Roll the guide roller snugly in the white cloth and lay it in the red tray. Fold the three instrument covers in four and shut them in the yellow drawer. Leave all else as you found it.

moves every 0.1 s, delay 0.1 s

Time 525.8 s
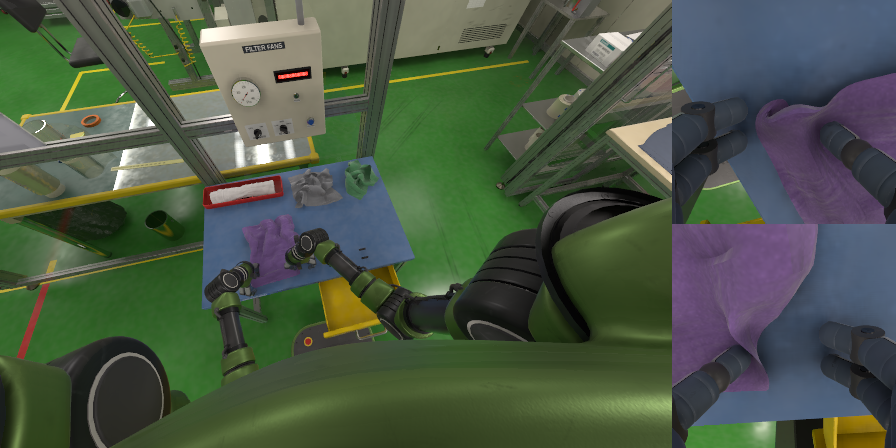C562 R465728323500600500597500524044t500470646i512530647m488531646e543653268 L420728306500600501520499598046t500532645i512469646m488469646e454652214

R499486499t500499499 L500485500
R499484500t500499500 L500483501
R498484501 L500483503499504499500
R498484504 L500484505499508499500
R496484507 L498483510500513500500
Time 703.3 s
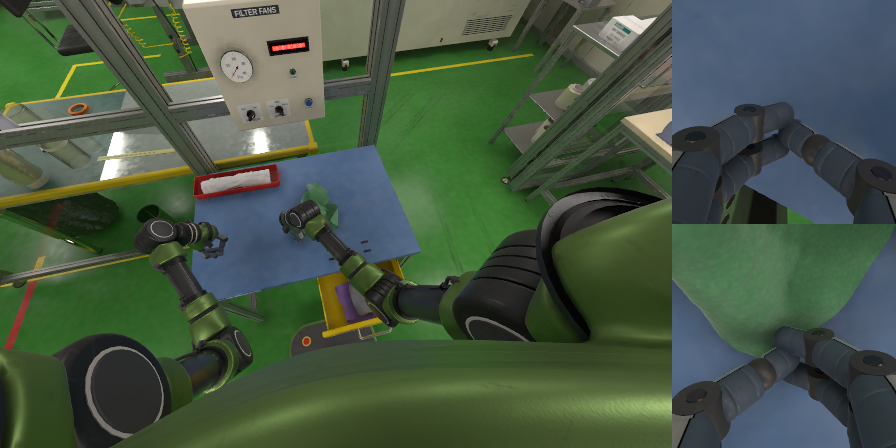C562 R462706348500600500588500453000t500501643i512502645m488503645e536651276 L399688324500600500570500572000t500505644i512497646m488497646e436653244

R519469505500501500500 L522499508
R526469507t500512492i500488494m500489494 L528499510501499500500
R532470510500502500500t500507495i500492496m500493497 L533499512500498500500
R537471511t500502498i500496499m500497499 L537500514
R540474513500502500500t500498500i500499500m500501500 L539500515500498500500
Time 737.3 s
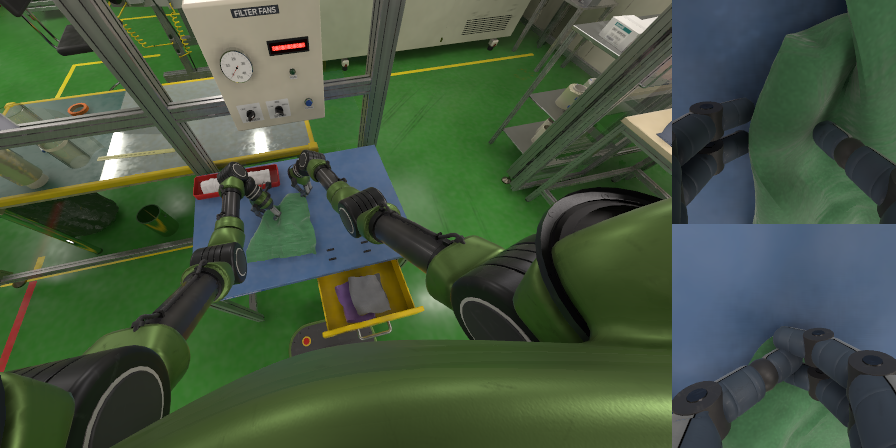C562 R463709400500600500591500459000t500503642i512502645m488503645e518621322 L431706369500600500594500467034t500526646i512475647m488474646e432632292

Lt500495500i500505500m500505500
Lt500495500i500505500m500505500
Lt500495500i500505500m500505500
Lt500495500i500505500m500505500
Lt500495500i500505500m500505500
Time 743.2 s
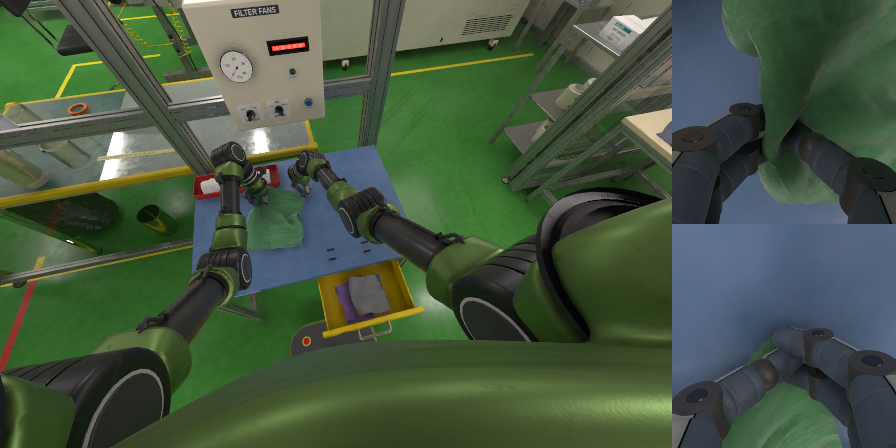C562 R463709400500600500591500459000t500503642i512502645m488503645e518621322 L425684373476597508591525468000t500505647i512494648m488494647e436635289

L499490501
hold
hold
hold
hold
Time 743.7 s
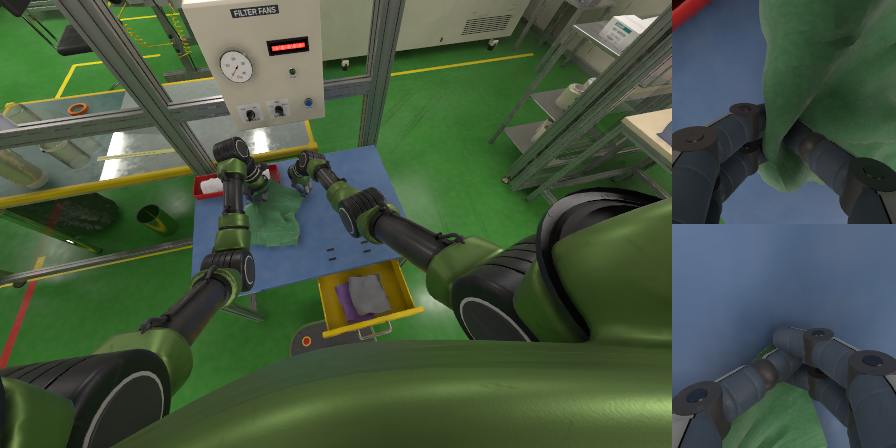C562 R463709400500600500591500459000t500503642i512502645m488503645e518621322 L425681373470595510589531468000t500505647i512494648m488495647e437635288

hold
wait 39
R504491497
R507481496 L500498499501500501500
R512474495 L499497499502500503500
R516472494t500515491 L500497499503500505500
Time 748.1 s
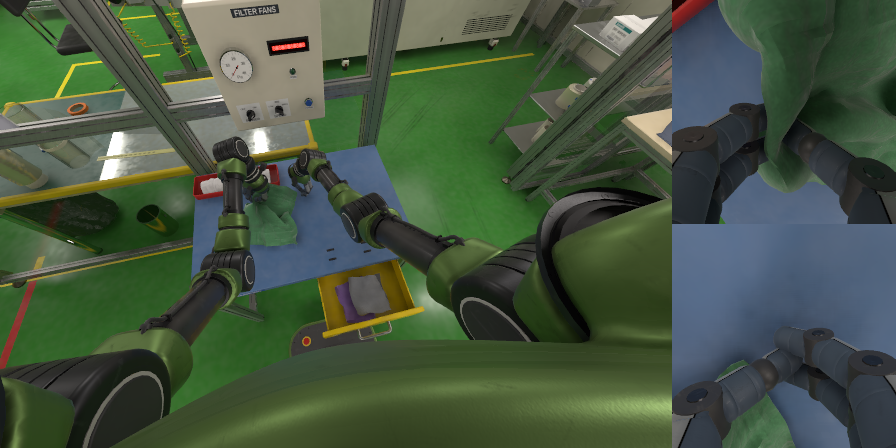C562 R465704399500600500591500459000t500503642i512503645m488503645e520626317 L424680373469595511589532468000t500505647i512494648m488495647e437636288

R521475493 L499498499503500508500
R524477493 L499498500504500510500
R527480493t500511493i500486493m500488494 L497497502504500511500
R529482492 L497497502504500511500
R530483491t500510494i500488494m500490495 L496497502504500511500
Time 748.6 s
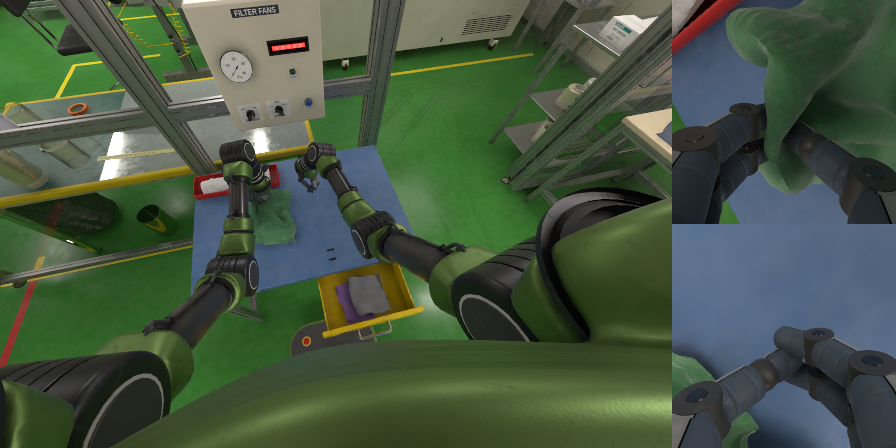C562 R475695397500600500591500459000t500502642i512503646m488504645e527634311 L423680374457589515584545470000t500505647i512494648m488495647e439637286

R530484491t500505497i500493496m500494497 L497498501504500511500
R529486490t500499500i500497499m500499500 L496498501504500511500
R530489488t500495502i500501500m500502501 L496498501505500512500
R530491487500501499500 L496498501505500513500
R530493485t500496501m500502500 L496498501505500513500
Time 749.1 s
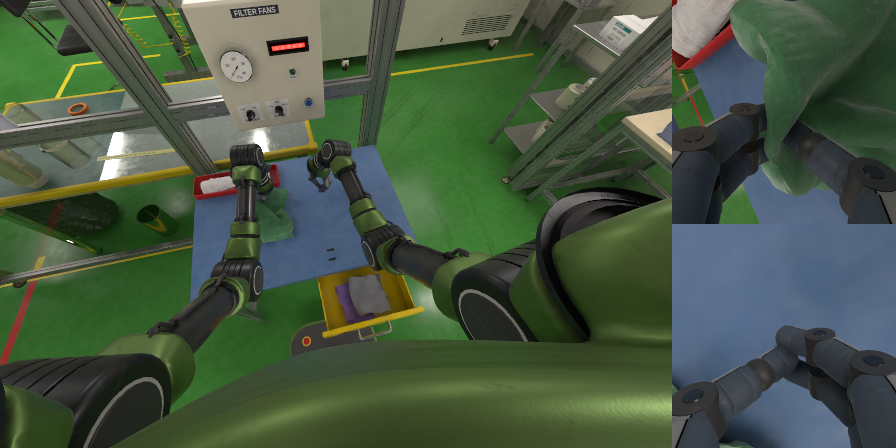C562 R487690393500600500591500459000t500499643i512504646m488505646e534640304 L421679375443580520575560474000t500505647i512494648m488495647e442639283

R530495484 L495499501505500513500
R530496483499501500500 L495499501505500513500
R530496484499502500500i500501500 L495500501505500514500
R530496483t500497501 L495500501505500514500
R531497483 L495500501505500514500
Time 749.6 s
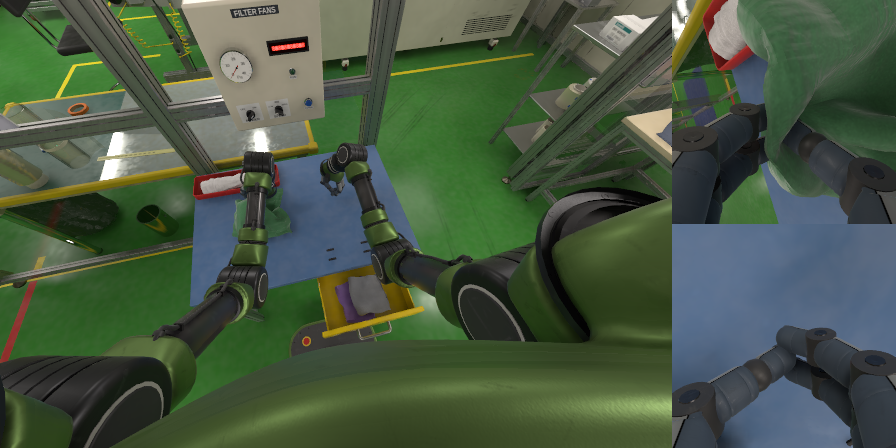C562 R501688386500600500590500456000t500498642i512504646m488506646e540645297 L418679376428564526561577479000t500505647i512494648m488495647e445641280

R529497484500501500500t500497501 L495499501505500513500
R521497489 L496499500503500509500
hold
Rt500497501
hold
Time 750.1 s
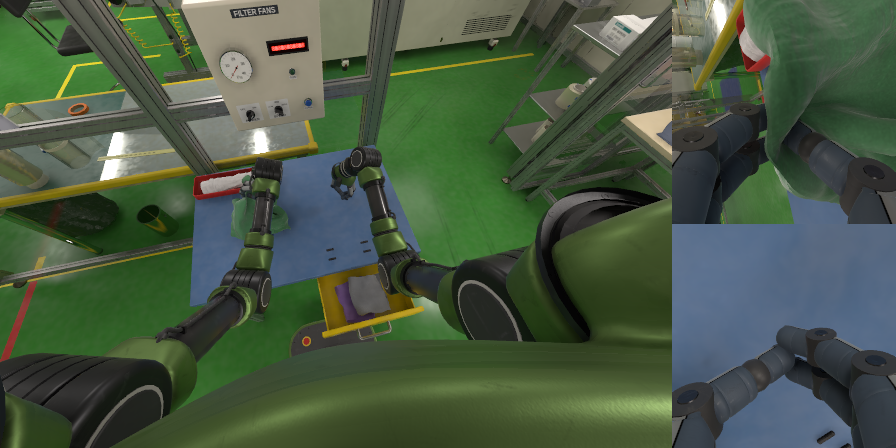C562 R507687383500600500590500456000t500498642i512504646m488507646e543647292 L416678377422556528553583482000t500505647i512494648m488495647e446642279

Rm500499500
hold
R500499498
hold
L499499499
hold
Rm500499500
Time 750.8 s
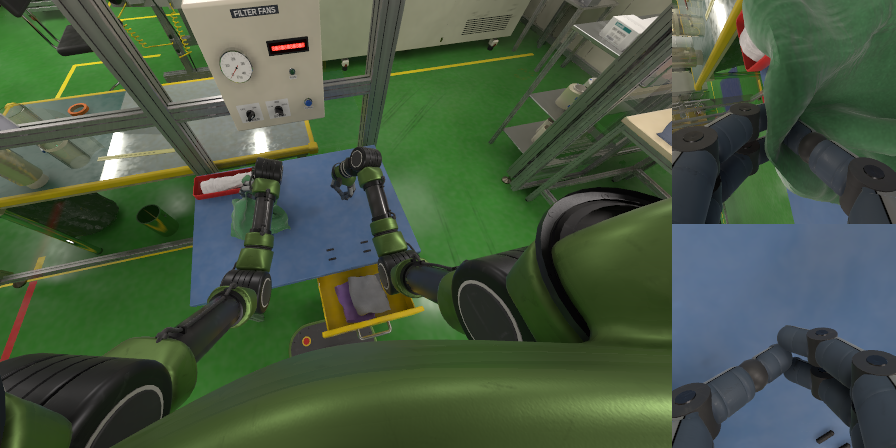C562 R507687383500600500590500456000t500496642i512505646m488506646e543647292 L416678377422556528553583481000t500505647i512494648m488495647e446642279

hold
hold
Rt500500501 L503506497
L505514496
Ri500499500 L508520495
L509521495
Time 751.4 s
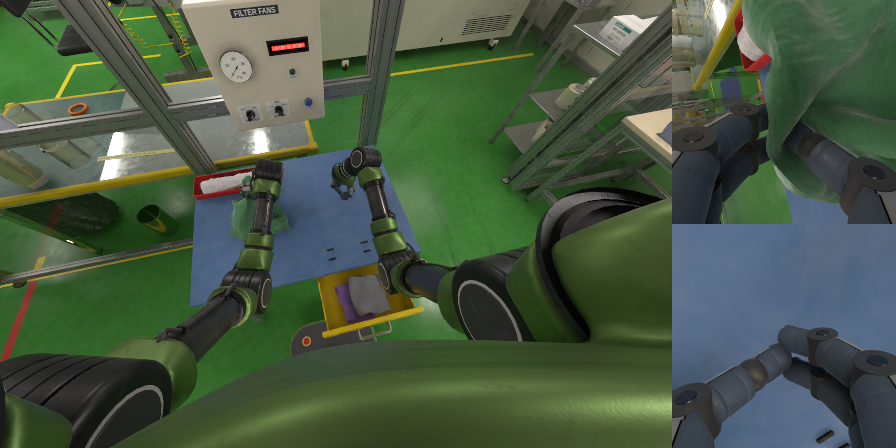C562 R507687383500600500590500456000t500496643i512505646m488506646e543647292 L417681376422556528553583481000t500505647i512494648m488495647e447643278

L511519495500500499500
L513517494500500498500
L515516493499500497500
L516515492499500497500
L517515492499500497500
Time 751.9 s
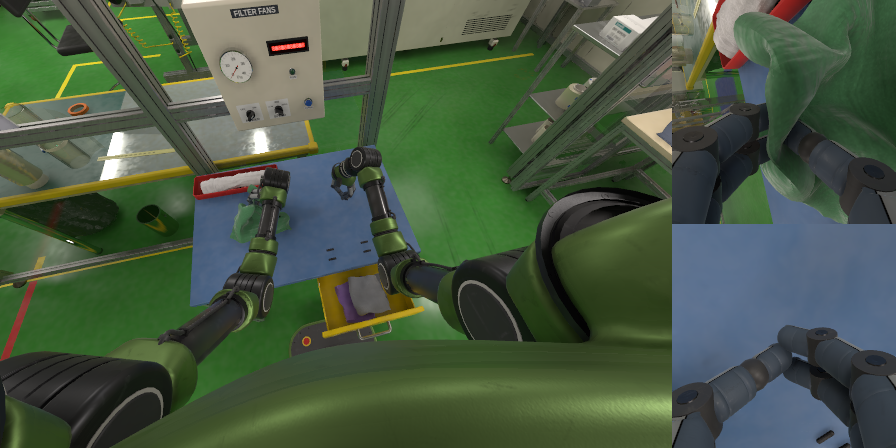C562 R507687383500600500590500456000t500496643i512505646m488506646e543647292 L423690374423558527555581481000t500505647i512494648m488495647e448643276

Rt500501500 L517515491499500496500
L518514491499500496500
L518513491498500495500
Ri500498499 L518511491498500494500
L518510490498500493500
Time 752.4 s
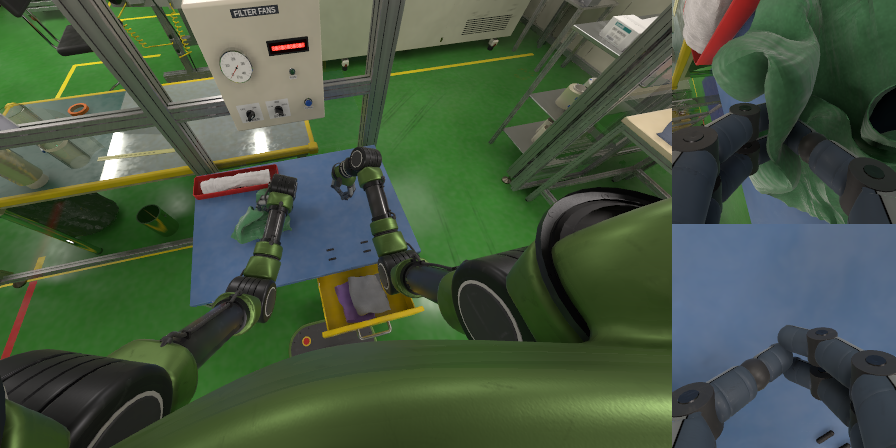C562 R507687383500600500590500456000t500497643i512505646m488506646e543647292 L430695371426562526559578479000t500505647i512494648m488495647e449644274

L518510489498500493500
L519509489498500493500
L519509489497500492500
L519508489496500490500
L518507488496500487500
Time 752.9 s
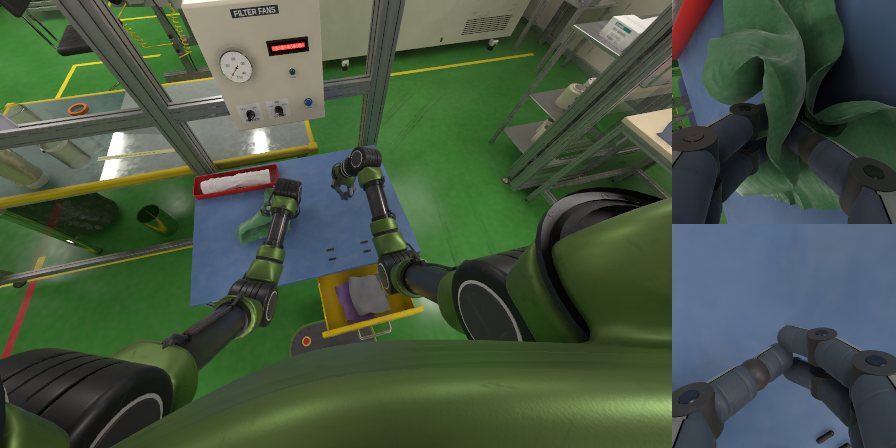C562 R507687383500600500590500456000t500497643i512505646m488506646e543647292 L438700367433571523567571477000t500505647i512494648m488495647e450645272

L517505489495500486500
L512503491496500489500
hold
hold
L500499499
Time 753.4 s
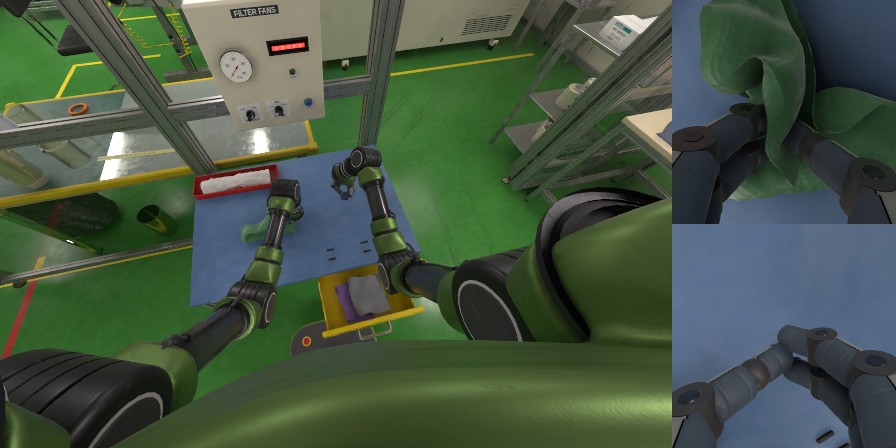C562 R507687383500600500590500456000t500497643i512505646m488506646e543647292 L443702364444581519576559473000t500505647i512494648m488495647e449645272

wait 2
Rt500501500
Li500516492m500514493
L500499499500500499500t500490493i500508495m500506496
L500498499500500497500t500508498i500493499m500491499
L499498499499500496500t500520499i500482499m500482499
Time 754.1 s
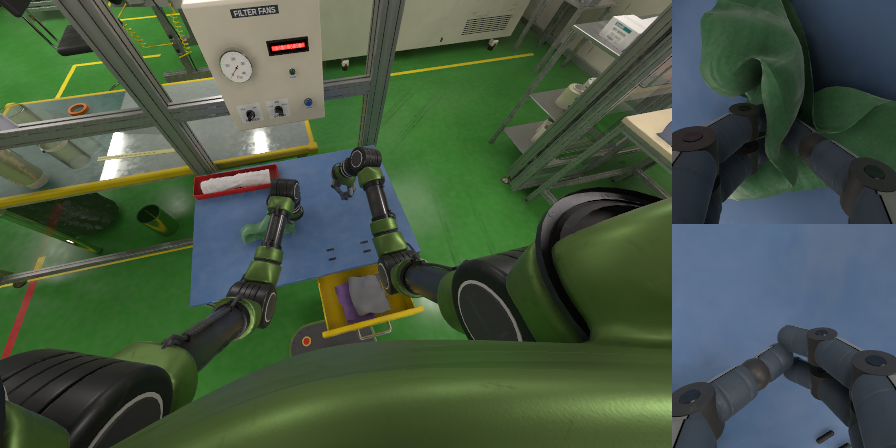C562 R507687383500600500590500456000t500497644i512505646m488506646e543647292 L443702364445581519577558473000t500506645i512493647m488494646e449645272

Rt500501500 L499498499499500496500t500522500i500480500m500479500
L499498499499500496500
L500497499499500496500t500507500i500493500m500493500
Ri500497499 L499497499498500495500
hold
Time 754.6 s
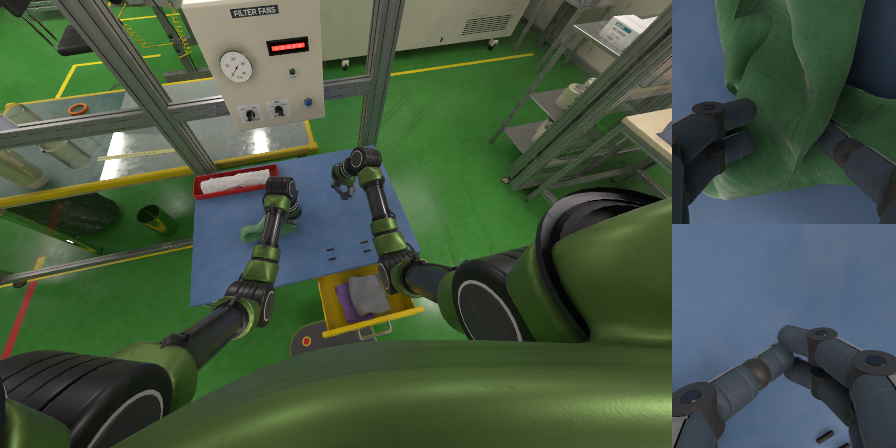C562 R507687383500600500590500456000t500497644i512505646m488506646e543647292 L443701364450585518580553472035t500527645i512474647m488475646e448645272

L499498500499500497500
L500499499
hold
Ri500498499
hold
hold
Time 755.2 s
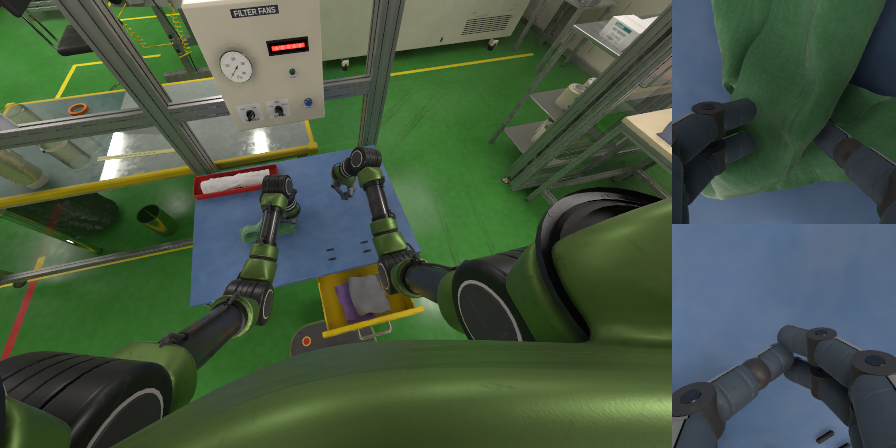C562 R507687383500600500590500456000t500497644i512505647m488506646e543647292 L443701364453586517582550472035t500527645i512474647m488475646e448645273

L499486499498500494500
L498473499496500489500
L494463501495499485500
L490464501495497485500
L483468504497492486500
L477471505499488487500
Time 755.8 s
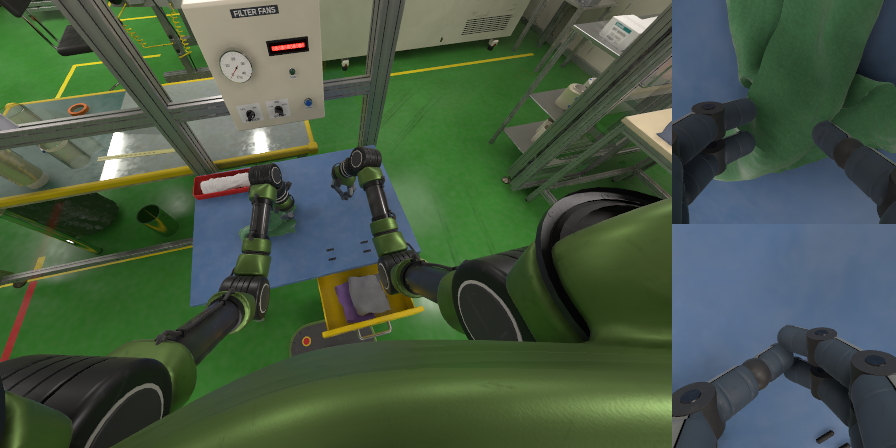C562 R507687383500600500590500456000t500497644i512505647m488506646e543647292 L442690364467594512589535471035t500527645i512474647m488475646e444643277

L472474507500485488500
L468476508500485489500
L467479508500485489500
L467481508500485489500
L470485507500484491500
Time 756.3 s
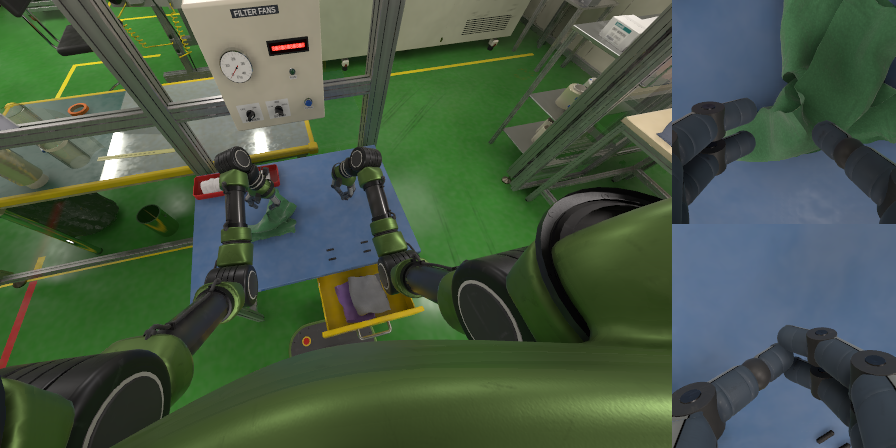C562 R507687383500600500590500456000t500497644i512505647m488506646e543647292 L430680367482598506598519490035t500527645i512474647m488475646e435639282

L471489507500483493500
L474494507500482494500
L475496507500481495500
L476498506500481495500
L476499506500482496500
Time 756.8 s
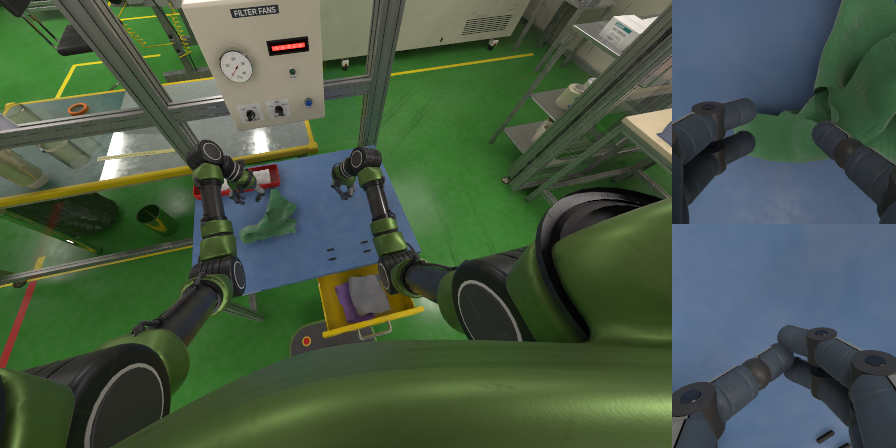C562 R507687383500600500590500456000t500497644i512505647m488506646e543647292 L419677370491600502598508515035t500527645i512474647m488475646e429637285

L476499506500482495500
L476499506500482495500
L476499505500482495500
L478499505500483496500
L484499503500488497500
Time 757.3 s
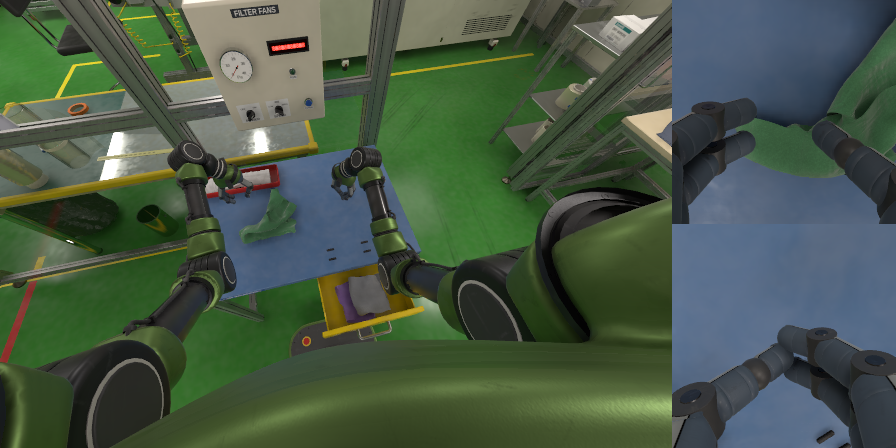C562 R507687383500600500590500456000t500497644i512505647m488506646e543647292 L409677373498600500591502540035t500527645i512474647m488475646e424635286

L492499502
hold
hold
hold
R487500491500496500500 L502500502500499501500t500504500i500495500m500495500
R472500483500492500500t500493501i500505500m500505500 L504500505t500505500
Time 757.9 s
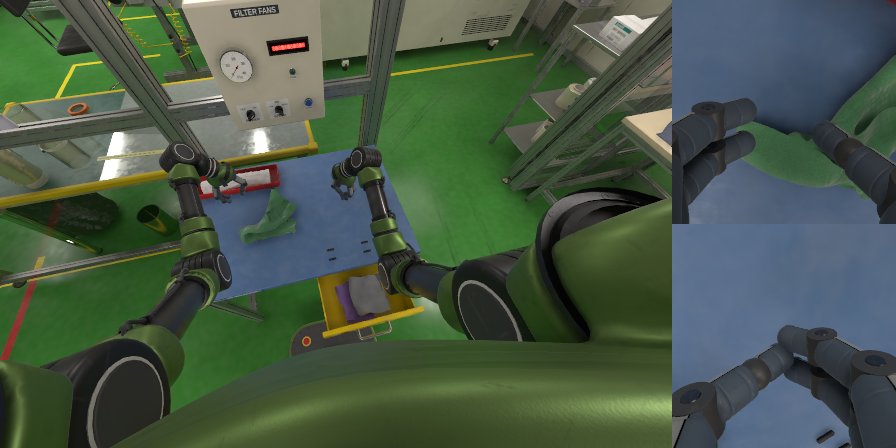C562 R507687383500600500590500456000t500497644i512505647m488506646e543647292 L406677374500600500588500548035t500527645i512474647m488474646e422634286

R461501476500488500500t500481502i500517501m500516501 L505501508500498500500
R457500475501487500500t500476501i500520500m500520500 L506501509501498500500
R457500475501487500500t500477501i500521500m500520500 L506501510
R457500475500487501500 L507500510
R457501475500487501500i500508500 L507500511500498500500
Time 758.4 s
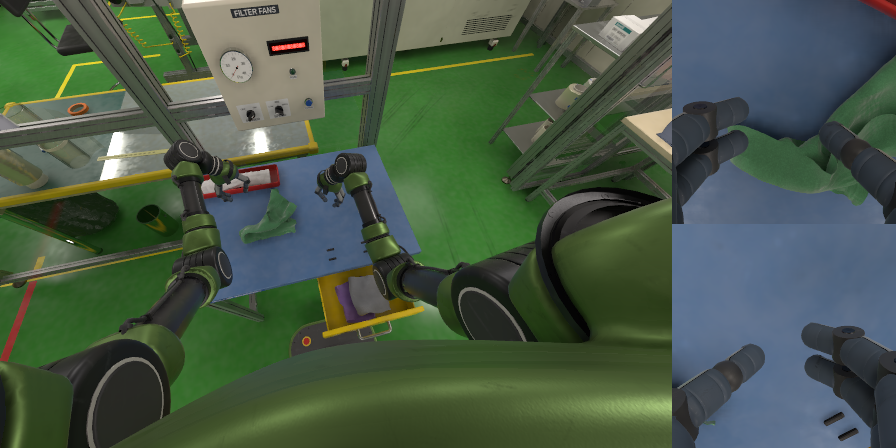C562 R491688374501600500596499471035t500473645i512525647m488525647e539648289 L408678378500600500587500550045t500532646i512470647m488470646e423632289

R457502475500487501500 L508501511
R457504476500486500500 L509501512500497500500
R457505477500486500500m500501500 L511501514
R457507478500485500500 L514501516501497501500
R457508478500486501500 L516502518
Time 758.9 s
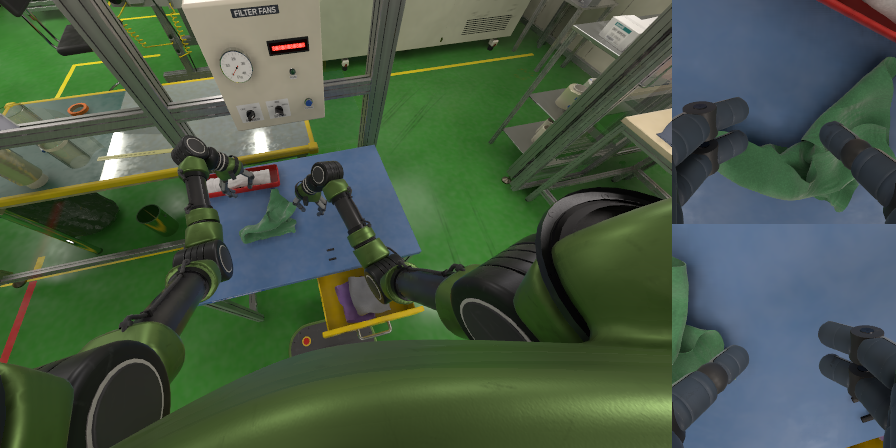C562 R473689364501600500600499490045t500469646i512530647m488530647e533647288 L411678384500600500585500552045t500532646i512470647m488470646e424629293

R457509478500485501500 L517502519501497500500
R459509480500486501500 L517501518500497500500
R471506485 L512501512
R485503492500495500500
R496500497
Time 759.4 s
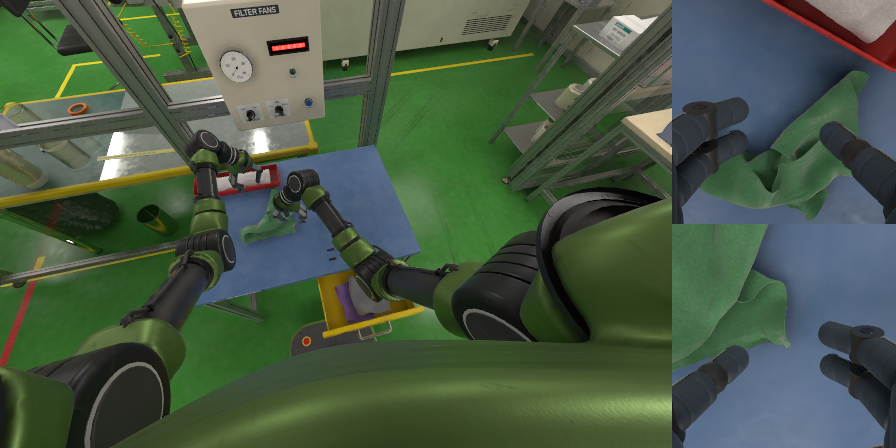C562 R457693356500600500600500509045t500468646i512530647m488530647e527645289 L417679391500600500583501556045t500532646i512470647m488470646e426626297

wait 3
L501499499
hold
R502500499 L502499500
hold
hold
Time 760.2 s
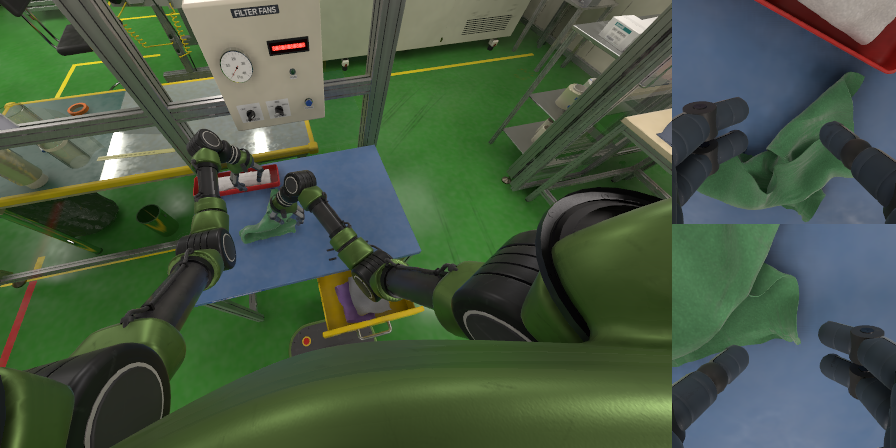C562 R457693356500600500600500510045t500468646i512530647m488530647e527645289 L418680391500600500583500556045t500532646i512470647m488470646e427626297

R501499500 L501498499
hold
hold
hold
R500502498500499500500t500505500i500495500m500495500 L502501498500498500500t500495500i500505500m500504500
R500505498500498500500 L503502498501496500500
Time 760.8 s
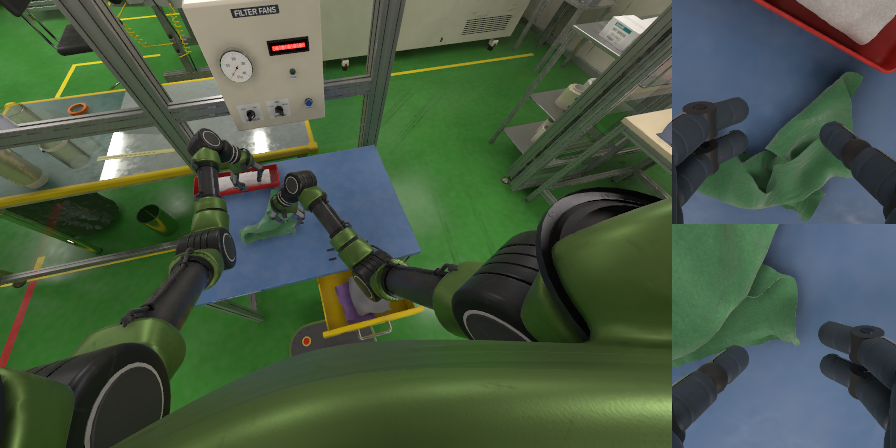C562 R457694356500600500599500510041t500470646i512528647m488529647e527645289 L418680391500600500583500556042t500530646i512471647m488471646e427626297

R499508498t500505500i500495500m500495500 L504504498501495500500t500495500i500505500m500504500
R499509498500497501500t500505500i500495500m500495500 L504504498500495500500t500495500i500505500m500504500
R499509498t500505500i500495500m500495500 L504504499500495500500t500495500i500505500m500504500
R499509498500497501500t500505500i500495500m500495500 L504504499500495500500t500495500i500505500m500504500
R499509498499497500500t500505500i500495500m500495500 L504504499500495500500t500495500i500505500m500504500
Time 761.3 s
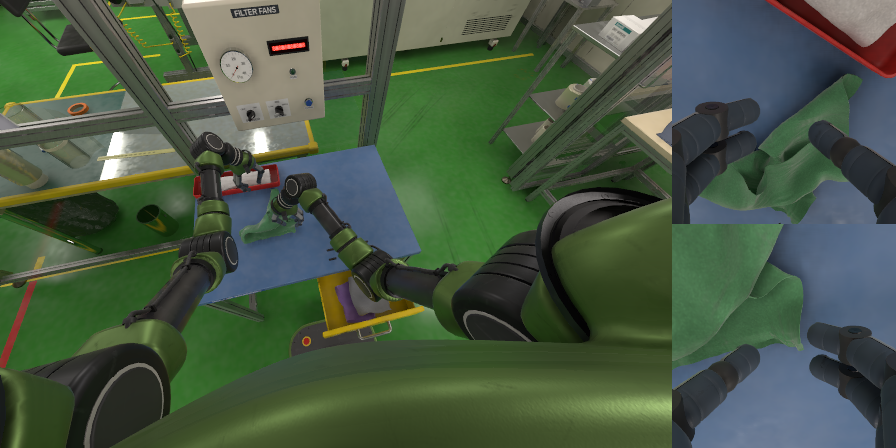C562 R456697356500600500599500513028t500477646i512522647m488522647e527645289 L419681391500600500579500562029t500523645i512478647m488476646e428628296

R499509498500497500500t500505500i500495500m500495500 L504504498500494500500t500495500i500505500m500504500
R499508498500497500500t500505500i500495500m500495500 L504504498500494500500t500495500i500505500m500504500
R500509498t500505500i500495500m500495500 L504504498500495500500t500495500i500505500m500504500
R500508498500498500500t500505500i500495500m500495500 L504504499501495500500t500495500i500505500m500504500
R500508498t500505500i500495500m500495500 L504504499501495500500t500495500i500505500m500504500
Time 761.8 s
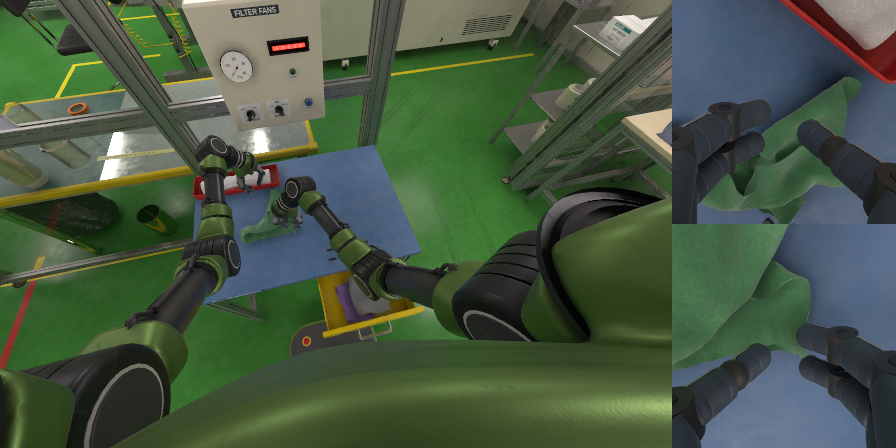C562 R455701355500600500599500517014t500484646i512515647m488515647e527645290 L420683391500600500574500568015t500516646i512485647m488482646e429629294

R500508498t500505500i500495500m500495500 L504504498500495500500t500495500i500505500m500504500
R500508498500499500500t500505500i500495500m500495500 L504504498500495500500t500495500i500505500m500504500
R500508499500498500500t500505500i500495500m500495500 L505504498500495500500t500495500i500505500m500504500
R500508499t500505500i500494500m500495500 L505504499500494500500t500495500i500505500m500504500
R500508499t500505500i500495500m500495500 L505504499500494500500t500495500i500505500m500504500
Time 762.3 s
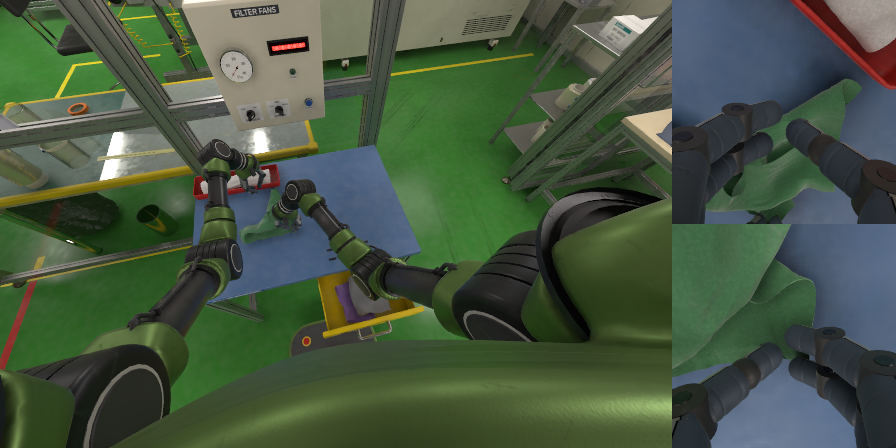C562 R455705355500600500598500519000t500492646i512508647m488508647e526645290 L422686390500600500568500573002t500509646i512492647m488487646e430631293

R500507499500499501500t500503499i500497499m500497499 L504503499500495500500i500504500m500504501
Rt500510495i500492496m500492496 Lm500504501
Rt500517490i500486493m500486493 Lm500505500
Rt500521487i500483491m500483491 L501500499500499500500m500503500
Rt500519489 Lt500495498i500505498m500503498
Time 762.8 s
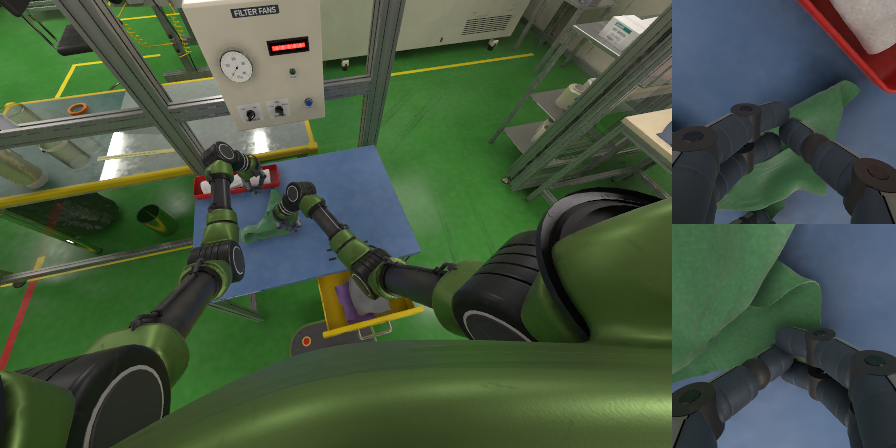C562 R455707355499600499598501520000t500498643i512502645m488503645e526645291 L423687390500600500565500576000t500506646i512495647m488493647e431632292

Rm500486493 Lt500491496i500508497m500505497
Rm500486493 Lt500488494i500511495m500508496
Lt500490495i500509496m500506497
R500500499t500511494i500490495m500491496 Lt500497498i500504498m500502499
R500501499t500505497i500495498m500496498 Lt500499500i500502499m500499500
R500502499t500498501i500501501m500501501 Lt500499500
R501502499t500499500i500499500 Lt500499499i500502499
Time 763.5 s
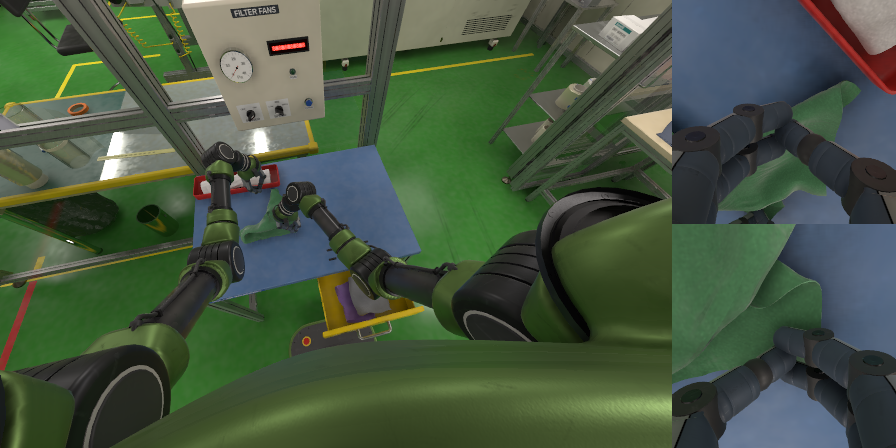C562 R455707355499600499598501520000t500498643i512503645m488503645e526645291 L423687390500600500564500577000t500504645i512496647m488494646e431632292

R501502499t500509495i500492496m500493496 Lt500499499i500502499m500501500
R501502499t500518489i500486492m500486492
R501503499t500519489i500485492m500485492
Ri500485492
R501502499t500516491m500486493
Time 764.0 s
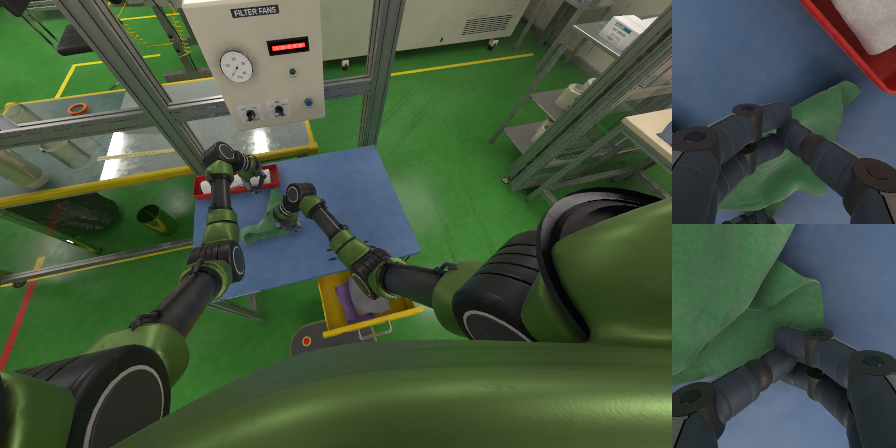C562 R455709355499600499598501520000t500500642i512502645m488502645e526645291 L423687390500600500564500577000t500504645i512496647m488494646e431632292

hold
hold
R503501497
R508501493i500486493
R514501488500500499500
R519501484
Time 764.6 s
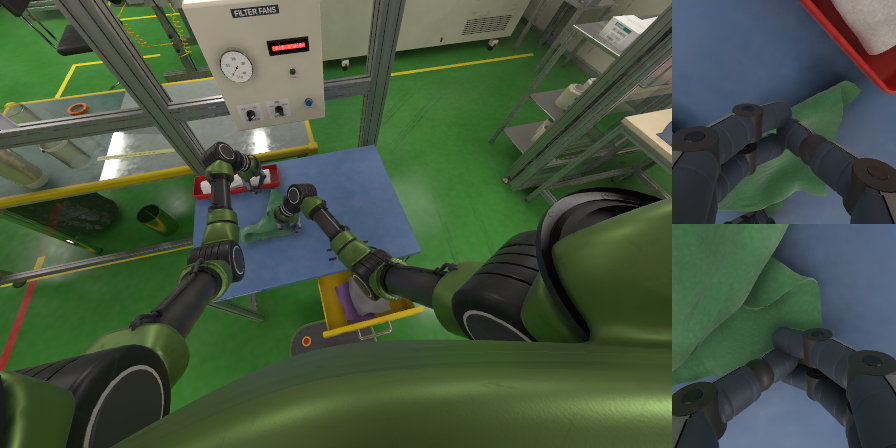C562 R457709353499600500598501520000t500500642i512501645m488502644e528646289 L423687390500600500564500576000t500504645i512496647m488494646e431631292

R521502482
R521502482 Lt500498499i500503499
R521502482
R521502482
R521502482
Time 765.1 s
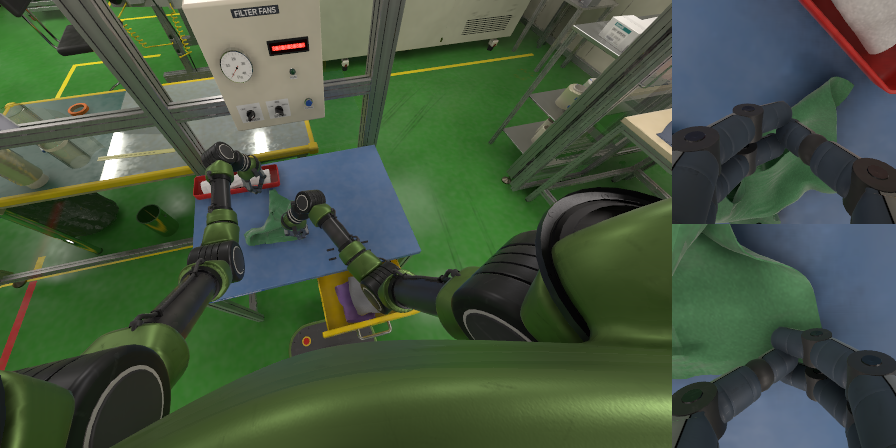C562 R464709347500600500598500520000t500500642i512501645m488502644e534650281 L423687391500600500564500577000t500504645i512496647m488494646e431631292

R521502482
R521502482
R521502482500500499500
R521502482 Li500502499
R521502482
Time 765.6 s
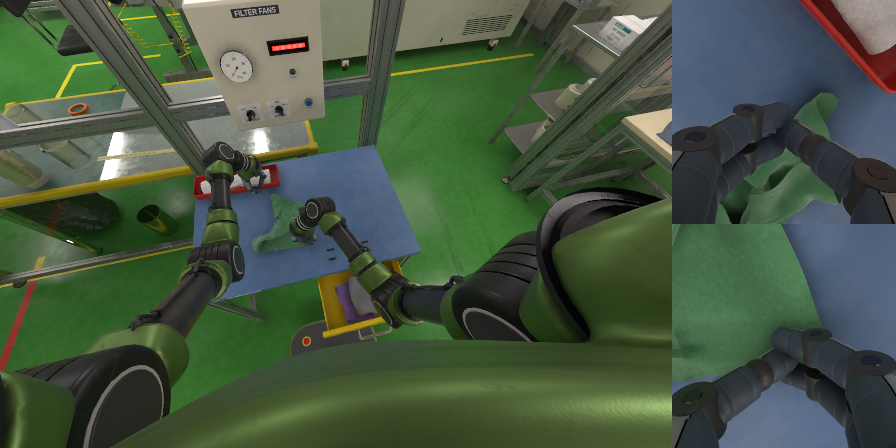C562 R473709340500600501598500520000t500500642i512501645m488502644e541652273 L423687391500600500564500576000t500504645i512496647m488494646e431631292

R518502484
R513502489
hold
hold
hold
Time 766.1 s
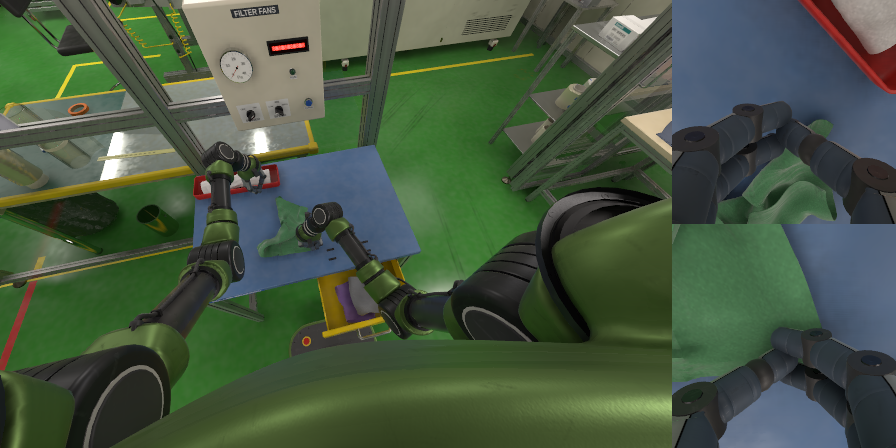C562 R477709337500600500598500520000t500500642i512501644m488502644e544653269 L423687391500600500564500577000t500504645i512496647m488494646e431631293

R503495499 L497499491
R503488500t500508495i500494496m500494496 L493499482t500504501i500497500m500496501
R504481501t500489501i500511501m500511501 L490499475t500516501i500485501m500486501
R502478504t500472503i500520501m500524502 L489499473t500523501i500481500m500479501
R501478509i500526502m500522502 L490499472500501500500t500524500i500477500m500479500
R499478515501501500500t500477503i500522502m500521502 L490500472
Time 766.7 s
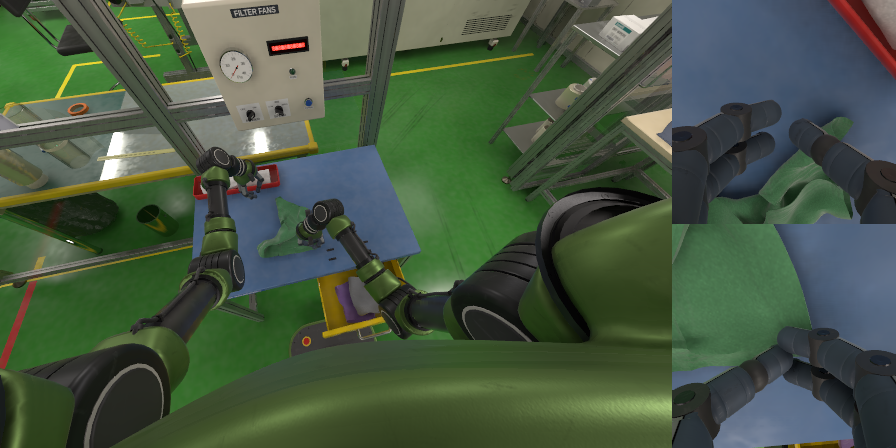C562 R478702338500600500598500520022t500480645i512517646m488519646e544653270 L419687382500600500565500576028t500524646i512480647m488477647e430637285

R497479523502502501500t500489501 L491500471500502500500i500490500
R496479530503502501500 L492500470500502500500
R494480536504502501500m500503500 L493499469500503500500
R493480539504503501500 L493499468499503500500
R491480541504503501500 L493499468499503500500
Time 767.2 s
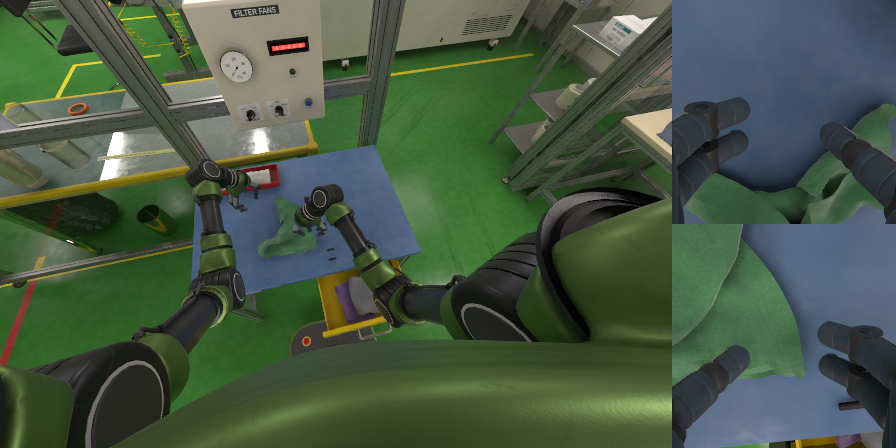C562 R476695349499600503598500518044t500469646i512530647m488530647e539651278 L416687371500600501567499575045t500532645i512470647m488470646e430643275

R490480541504503501500 L494500468499503500500
R487483540505503501500 L495500470500503500500
R484486537505503502500 L497500472500503500500
R478492534505503502500 L499500475500503501500
R472496531505502502500 L502500476
